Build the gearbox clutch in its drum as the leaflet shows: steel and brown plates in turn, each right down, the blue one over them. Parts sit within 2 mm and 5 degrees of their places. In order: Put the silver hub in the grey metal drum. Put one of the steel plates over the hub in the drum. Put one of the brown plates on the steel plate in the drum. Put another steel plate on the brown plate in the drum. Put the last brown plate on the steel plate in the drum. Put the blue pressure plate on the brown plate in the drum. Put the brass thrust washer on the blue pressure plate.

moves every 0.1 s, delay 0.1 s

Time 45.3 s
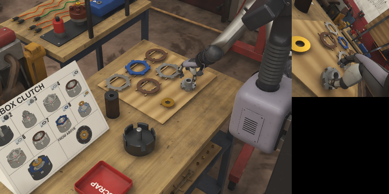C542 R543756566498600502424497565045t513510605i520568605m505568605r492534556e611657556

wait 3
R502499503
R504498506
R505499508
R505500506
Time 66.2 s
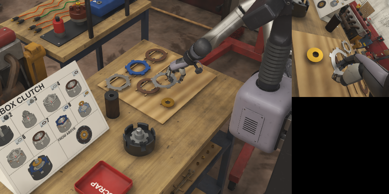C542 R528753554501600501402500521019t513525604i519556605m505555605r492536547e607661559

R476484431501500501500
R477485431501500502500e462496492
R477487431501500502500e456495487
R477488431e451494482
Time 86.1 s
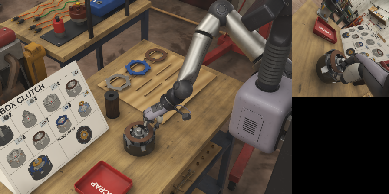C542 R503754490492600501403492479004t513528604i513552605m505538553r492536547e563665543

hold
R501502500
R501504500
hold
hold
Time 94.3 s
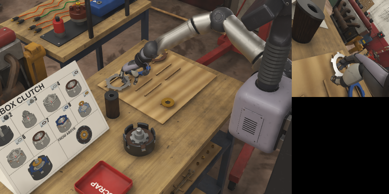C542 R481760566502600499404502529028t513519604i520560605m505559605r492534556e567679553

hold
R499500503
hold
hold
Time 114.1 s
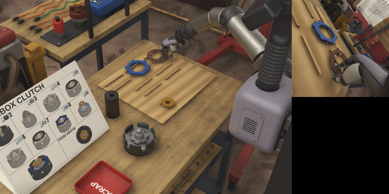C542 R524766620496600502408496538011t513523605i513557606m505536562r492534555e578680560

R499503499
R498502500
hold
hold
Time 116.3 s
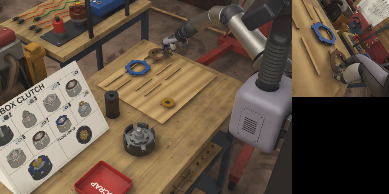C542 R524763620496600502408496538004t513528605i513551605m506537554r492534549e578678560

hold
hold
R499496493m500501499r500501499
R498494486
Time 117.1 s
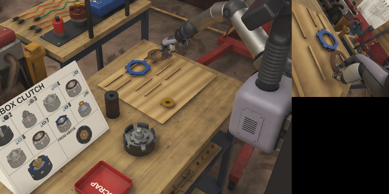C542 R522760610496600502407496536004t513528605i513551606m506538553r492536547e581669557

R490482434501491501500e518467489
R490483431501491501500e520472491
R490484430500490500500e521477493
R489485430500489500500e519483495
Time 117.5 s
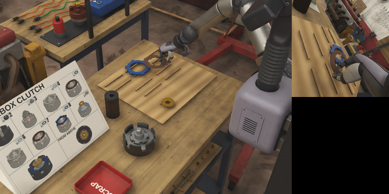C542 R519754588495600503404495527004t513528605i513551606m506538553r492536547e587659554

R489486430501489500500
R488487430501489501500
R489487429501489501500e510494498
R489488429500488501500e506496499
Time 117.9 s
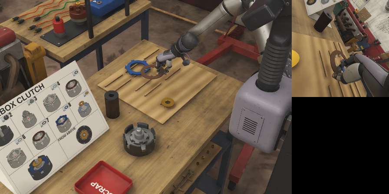C542 R515751568495600503401494516004t513528605i513551606m506538553r492536547e592656553

R489489429500488500500e501497498
R489489430501488500500e495498497
R489490430501489500500e489499496
R489491429501489501500e484499494
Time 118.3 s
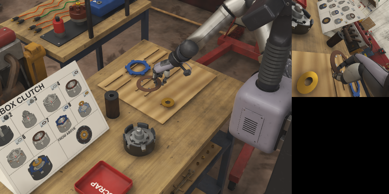C542 R511747542494600504400494501004t513528605i513551606m506538553r492536547e592654552

R489492429500490501500e479500492
R489493429500490501500e475500490
R489494429500491501500
R489496429500491501500
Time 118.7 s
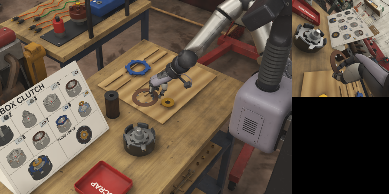C542 R508745520493600504401493490004t513528605i513551606m506538553r492536547e584654549

R489499431500492501500
R490501435500494501500
R491503444500496501500
R493505454e471508483
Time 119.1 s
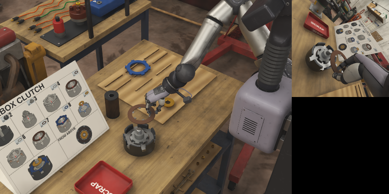C542 R504745498492600503402493483004t513528605i513551606m506538553r492536547e572655542

R495505468e478509488
R498504479e486507493
R499502489e492504496
Re497502499
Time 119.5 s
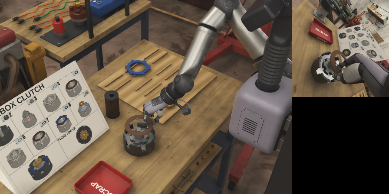C542 R503746490491600503402492482004t513528605i513551606m506538553r492536547e566657539

R500500498
hold
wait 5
R500500500
hold
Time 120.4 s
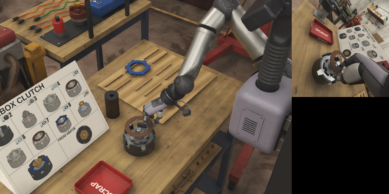C542 R503747489491600503402492482004t513528605i513551606m506538553r492536547e566657539

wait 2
R500502499500499500500
R500504499500497500500
R500509500500496499500
R500511500
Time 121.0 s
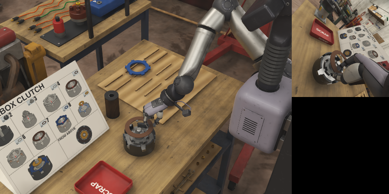C542 R503748489491600503402492480004t513528605i513551606m506538553r492536547e565658539

R500514500500498500500
R501514499
R501512499
R501509500
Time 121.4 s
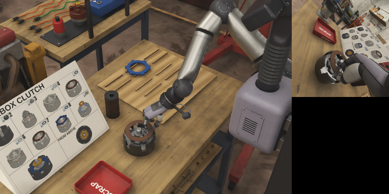C542 R503752489492600503403492478004t513528605i513551606m506538553r492536547e564661540

R500506500
R500503499
hold
hold
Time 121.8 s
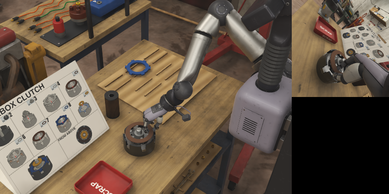C542 R503754489492600503403492478004t513528605i513551606m506538553r492536547e562664541

hold
R500501500
R500502500
R500503500
hold
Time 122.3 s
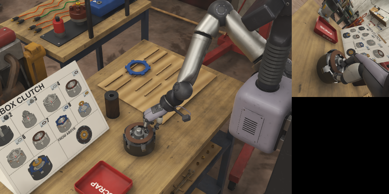C542 R503755490492600503403492478004t513528604i513551606m506538553r492536547e562664541

hold
Rt501510497i502490497
Rt500503499i500496499
Rt500499500i500501500
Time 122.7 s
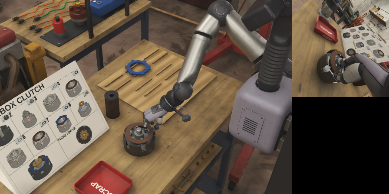C542 R503755490492600503403492478004t513528604i513552606m506538553r492536547e562664541

Rt500497500i499502500
Rt500496500i500502499
hold
Rt500496501i500502500
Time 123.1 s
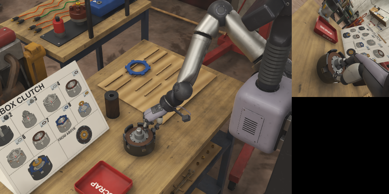C542 R503755490492600503403492478007t513527604i513554605m506538553r492536547e562664541

Rt500495501
R501499499
R501495500t500495501
R502489500t500495501
R502481500t500499500m500500502r500499503e510484497
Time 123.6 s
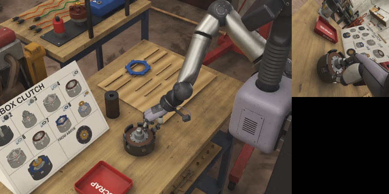C542 R503754490492600503403492478012t512523605i513555606m506538553r492536547e562664541

R503477499t500501500m500499506r500498505e512481496
R502479499m500499504r500498506e511482496
R502484500t500502500m500499506r500499505e509486496
R501491500m500500504r500500504e505492497
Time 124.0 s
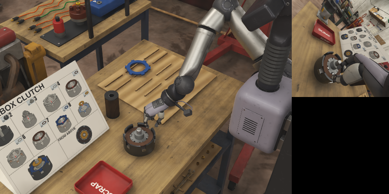C542 R504747490491600503403492478011t513523605i513555606m506537557r492534553e566657540

Rm500500504e503496498
hold
Rm500500502
hold
hold
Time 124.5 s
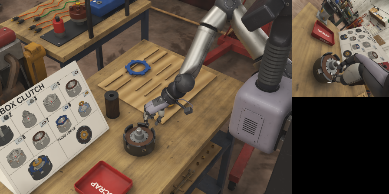C542 R504746490492600503403492478010t513524605i513555606m506536562r492534555e567656539

Rt500499500i500501500
Rt500492501i500510501m499501508
Rt500480501i502521501m498512529
Rt500471499i505528499m497531540
Rt500473497i505522498m498546533
Rt500482497i505513498m501542516
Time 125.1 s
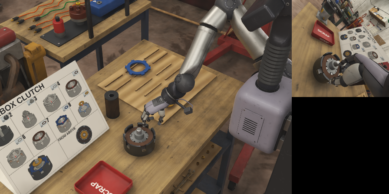C542 R504746490492600503403492478051t512502606i516579606m503553597r492534555e567656539

Ri503507498m502527503
hold
Rm501505500
Ri501501500
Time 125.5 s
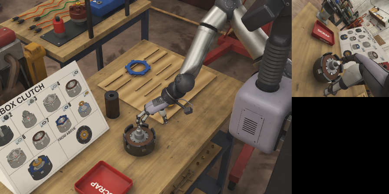C542 R504746490492600503403492478081t512490603i519588604m505588605r492534555e567656539

hold
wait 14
R496499496500500501500
R491498492499500503500
R482497486498500506500
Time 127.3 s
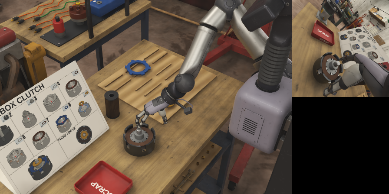C542 R504746489491600503403492478081t512490603i520589604m505590606r492534555e567656539

R475495481496500509500
R470494477495500511500e482525503
R468494475495499512500
R471495477495499511500
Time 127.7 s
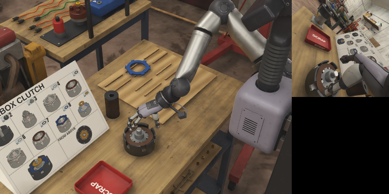C542 R494744482480598498404480478081t512489603i520589604m505590606r492534555e561663539

R475495480496499510500
R482496485497500507500
R488498490498500505500
R494505494
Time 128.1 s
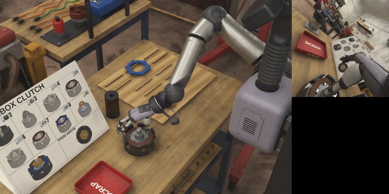C542 R487743477472596494407471478081t512489603i520589604m505590606r492534555e557668538

R498512497
R500519499
R500523500
R500521500
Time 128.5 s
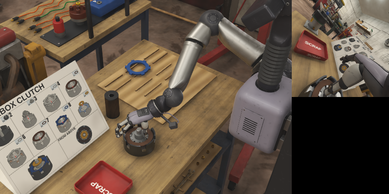C542 R486748476470595493407470479081t512489603i520589604m505590606r492534555e555673538

R500518500
R501513499
R501510498
R501506497
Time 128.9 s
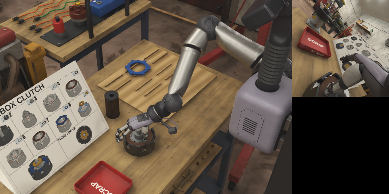C542 R486753476470595494407470479081t512489603i520589604m505590606r492534555e553677539

R501503497
R501498498e501502502
R501492499
R500484500
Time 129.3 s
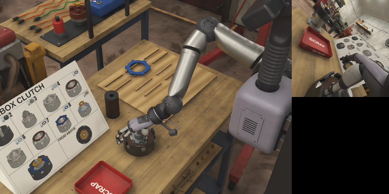C542 R486754476470595494407470479081t512489603i520589604m505590606r492534555e553678539

R500479500
R500476501
R500477501
R500480501
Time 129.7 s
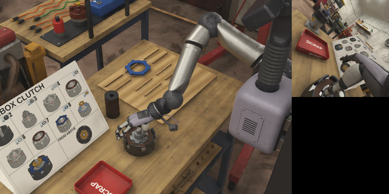C542 R486747476470595494407470479081t512489603i520589604m505590606r492534555e555672538

R500486500
R504492502500500498500
R509498506501500496500
R516501513502500492500
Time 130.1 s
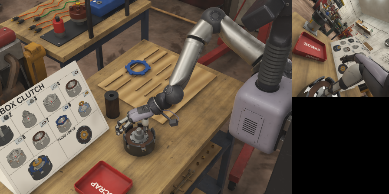C542 R487743477472596494407471479081t512489603i520589604m505590606r492534555e557668538

R523503519503500488500e515477501
R529503523504500485500e519471499
R531503525504500484500
R529504522503500485500
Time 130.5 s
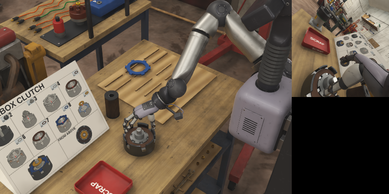C542 R494744483484599497404483478081t512489603i520589604m505590606r492534555e561663538

R524503519503500487500
R518502513502500490500
R511501509502500493500
R506500504
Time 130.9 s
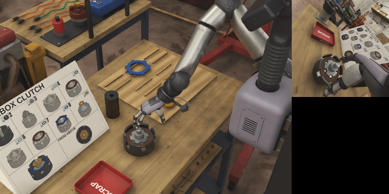C542 R503745489498600500403498478081t512489603i520589604m505590606r492534555e566654536

hold
R501500500
hold
hold
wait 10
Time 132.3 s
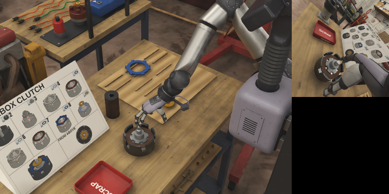C542 R504746490500600500403500477081t512489603i520589604m505590606r492534555e567652534

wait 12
R500499506500501500500t500504501i500497501m500498500
R499498515500502500500t500515501i500487501m500490499
R498498530500506500500t500516501i500486501m500488500
R496499542500511500500t500514501i500488500m500489500
R495501550500517500500t500512500i500490500m500488500
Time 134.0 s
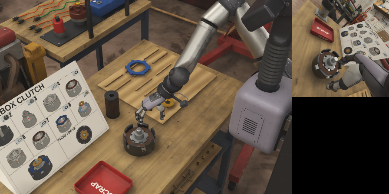C542 R503745498500600500401500483060t512505604i520575605m505579605r492534555e570651536

R495503554500521500500t500514500i500489500m500488500e512507519
R495505554500524500500t500512500i500489500m500488500
R495507552500524500500t500504500m500488500
R495507551500525500500t500503500i500494500m500495500
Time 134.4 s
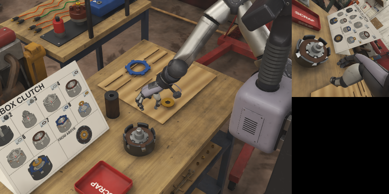C542 R501747516500600500400500508034t512517605i520563606m505564605r492534555e574653542

R495507549501525500500t500499500i500499500m500498500
R496508548501525500500t501508498i499496499m500498499r500500499
R496508548501524500500t500502500i500499500m500498500r499500500
R495508548500524500500t501507499i500495499m500496499r500500499
